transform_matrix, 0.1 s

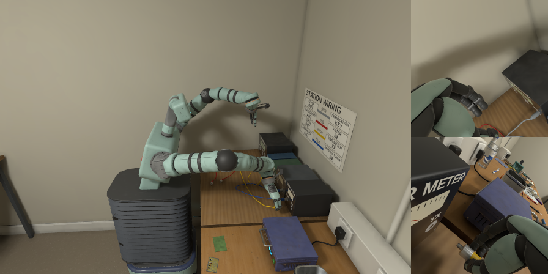R 650 -300 51, 17 0 -98, 0 -100 0, 10, tips 13 28 104, 20 51 105, 6 50 105. L 619 103 324, 18 1 -98, 1 -100 -1, 28, tips 13 -19 105, 20 -60 105, 6 -60 106. Base. Camera 311 -1135 822, 1 91 -42, 100 -3 -4
right matrix: 0.985 0.001 0.175 0.650 0.001 -1.000 0.000 -0.300 0.175 0.000 -0.985 0.051; gripper: 0.010; thumb: 0.013 0.028 0.104; index: 0.020 0.051 0.105; middle: 0.006 0.050 0.105
left matrix: 0.984 0.006 0.180 0.619 0.004 -1.000 0.007 0.103 0.180 -0.006 -0.984 0.324; gripper: 0.028; thumb: 0.013 -0.019 0.105; index: 0.020 -0.060 0.105; middle: 0.006 -0.060 0.106
base: 0.000 0.000 0.000

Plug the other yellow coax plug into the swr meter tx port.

right matrix: 0.985 0.001 0.175 0.654 0.001 -1.000 0.000 -0.300 0.175 0.000 -0.985 0.050; gripper: 0.000; thumb: 0.014 0.042 0.100; index: 0.018 0.043 0.102; middle: 0.005 0.045 0.103
left matrix: 0.984 0.006 0.180 0.619 0.004 -1.000 0.006 0.103 0.180 -0.006 -0.984 0.324; index: 0.021 -0.060 0.105; middle: 0.005 -0.060 0.105
